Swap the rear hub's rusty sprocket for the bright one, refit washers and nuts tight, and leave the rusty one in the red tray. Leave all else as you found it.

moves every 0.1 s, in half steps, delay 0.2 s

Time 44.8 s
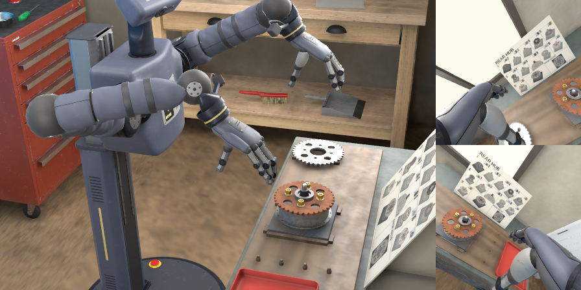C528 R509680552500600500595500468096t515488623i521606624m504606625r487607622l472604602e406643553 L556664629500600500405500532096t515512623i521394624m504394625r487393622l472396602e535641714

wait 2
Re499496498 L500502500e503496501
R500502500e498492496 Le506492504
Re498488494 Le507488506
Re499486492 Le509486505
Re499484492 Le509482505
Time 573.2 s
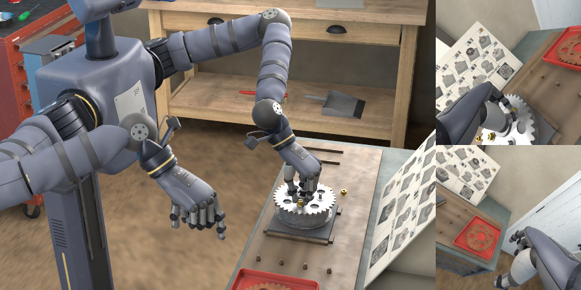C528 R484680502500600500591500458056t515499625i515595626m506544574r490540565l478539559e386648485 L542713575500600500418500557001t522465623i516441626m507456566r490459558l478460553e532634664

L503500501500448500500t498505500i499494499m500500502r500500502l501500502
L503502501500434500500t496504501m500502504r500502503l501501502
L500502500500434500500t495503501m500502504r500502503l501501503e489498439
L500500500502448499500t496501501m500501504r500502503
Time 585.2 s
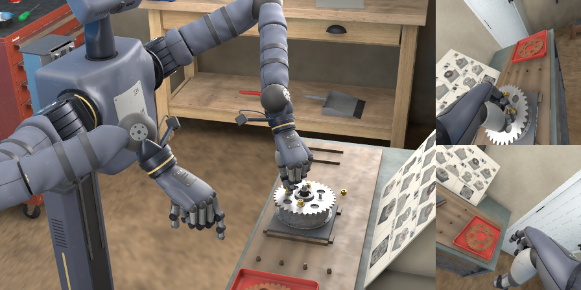C528 R484680502500600500591500458056t515499625i515595626m506544574r490540565l478539559e386649485 L536713588500600501470500595001t515464624i516442626m507455563r490457556l478458551e527623679

L501500502499548503500e523592538
L500500500498550501500e519592529
L500500500500556500500e516594513
L500500500500572500500e515598494
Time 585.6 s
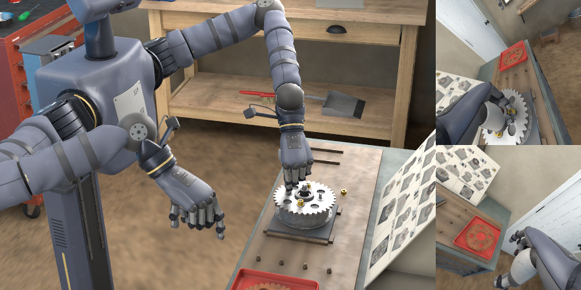C528 R484680502500600500591500458056t515499625i515595626m506544574r490540565l478539559e386649485 L536713588499600500504500600001t515464624i516442626m507455563r490457556l478458551e531640686

L501500502500586500500
L501500502500590500500
L500500500500584500500
L498500501500568500500
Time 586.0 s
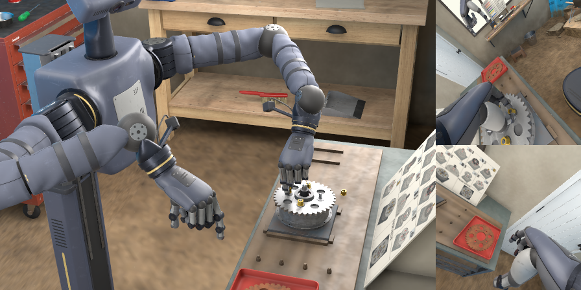C528 R484680502500600500591500458056t515499625i515595626m506544574r490540565l478539559e386648485 L536713588499600500563500578001t515464624i516442626m507455563r490457556l478458551e534656680

L498500501499550498500
L498500501499526498500
L500500500500508500500
hold
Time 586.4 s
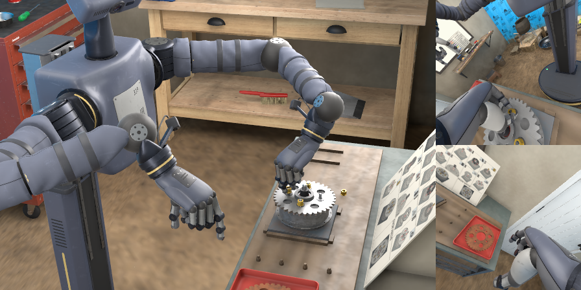C528 R484680502500600500591500458056t515499625i515595626m506544574r490540565l478539559e386648485 L536713588500600499587501550001t515465624i516442626m507455563r490457556l478458551e535659671

L498498501502500499500
hold
L500500500
hold
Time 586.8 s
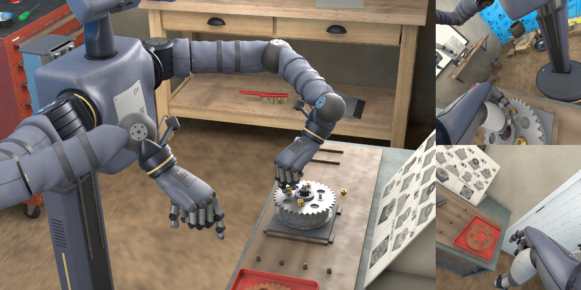C528 R484680502500600500591500458056t515499625i515595626m506544574r490540565l478539559e386648485 L536713588500600500587500549001t515465624i516442626m507455563r490457556l478458551e535659670

Lt501489496i502511496
L500496500t500496499i500504499
L500494500500496500500t500501500i500499500
L498494501500474500500t500502500i500498500e500486526
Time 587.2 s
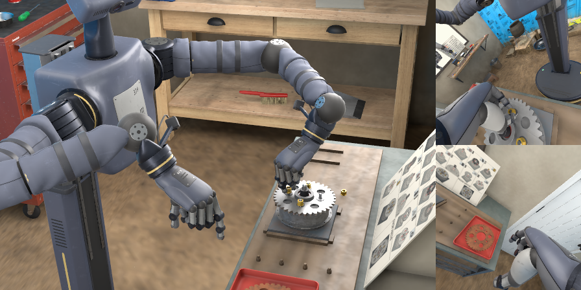C528 R484680502500600500591500458056t515499625i515595626m506544574r490540565l478539559e386648485 L536713588500600500587500549002t515465624i516442626m507455563r490457556l478458551e535659670

L498496501500450500500t500503500i500497500
L501498502499424498500t500504500i499496500
L501500502499408498500t500504500i499495500m500501505r500501502l500502504e489474572
L499498503498410501500t500502500i500497500m500501504r500502506l500501503e487454557
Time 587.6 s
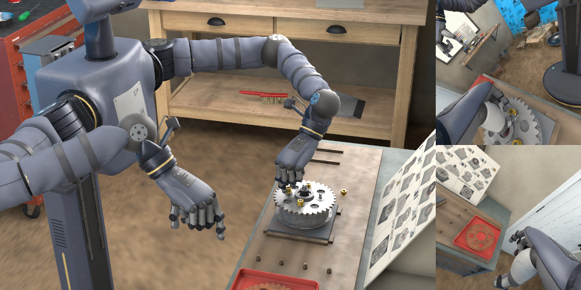C528 R484680502500600500591500458056t515499625i515595626m506544574r490540565l478539559e386649485 L536713588500600501565499576007t515469624i516438626m507455563r490457556l478458551e534656679

L498498501498422501500m500501508r500501504l501502506
L500500500500428500500m500500504r500501503l500500503e489444520
L499500498500434500500i500501499m500499504r500500502l500500503
L500498500500438500500m500500502l500500502
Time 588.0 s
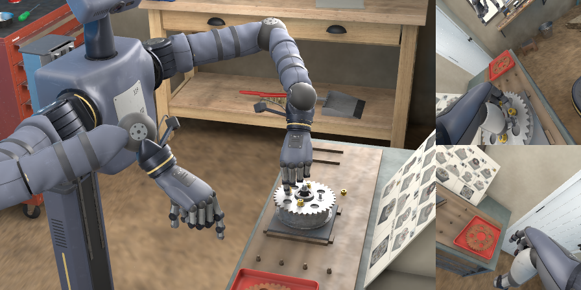C528 R484680502500600500591500458056t515499625i515595626m506544574r490540565l478539559e386648485 L536713588500600501509499600010t515471624i516435626m507456570r490459561l478460556e532645688

L498500501500440500500m499500502r500500502e498490501
L498500501500436500500m499500502r500500502
L500500500500430500500m500500502r500500502l501500501
L503498497499426498500m500500502r500500502
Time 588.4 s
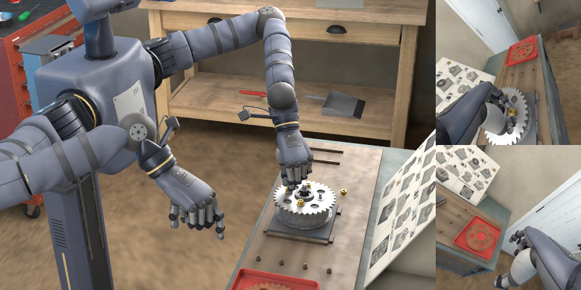C528 R484680502500600500591500458056t515499625i515595626m506544574r490540565l478539559e386648485 L536713588499600501458499591010t515471624i516436625m506456573r490459564l478460558e531641688

L501500497499414498500
L499500498500402500500r500501501l500501501e511498424
L500500500500396500500
L502500499502396499500r500500501e504496403
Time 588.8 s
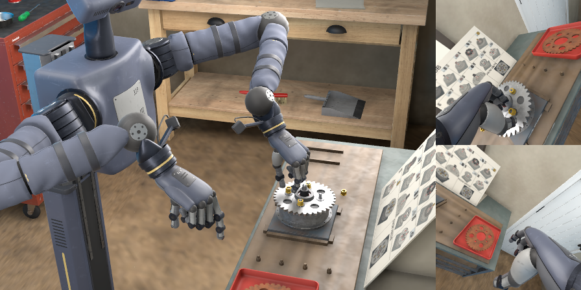C528 R484680502500600500591500458056t515499625i515595626m506544574r490540565l478539559e386648485 L536712588500600499411500545010t515471624i516436625m506456574r490460565l479461559e533642678

L500500500503396501500
L500500500503394501500
L498502501503394501500e487496408
L498502501503396501500e474460409
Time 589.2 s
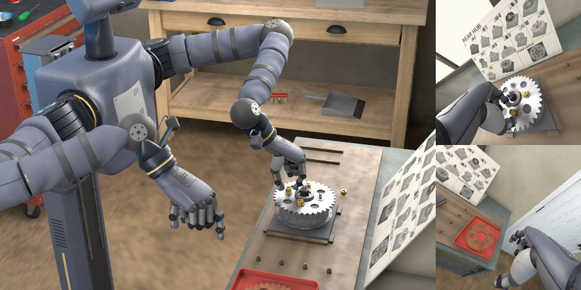C528 R484680502500600500591500458056t515499625i515595626m506544574r490540565l478539559e386649485 L536712588500600499402500479010t515471624i516436625m506456574r490460566l479461559e534643658

L500498500503396501500e474472418
L497498499503396501500e480496437
L498500501503406501500e483502451
L501500502500422500500e484492463
